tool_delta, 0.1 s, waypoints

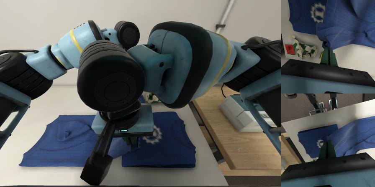R -26 270 107, 6 100 1, -100 6 -1, 4. L -36 268 349, 4 100 0, -100 4 0, 2. Base. Head 0 42. Camera 1380, 0 67 74, 100 0 0

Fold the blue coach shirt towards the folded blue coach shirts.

R501456528508500500498 L500456528508499500499 B500501500 E495500
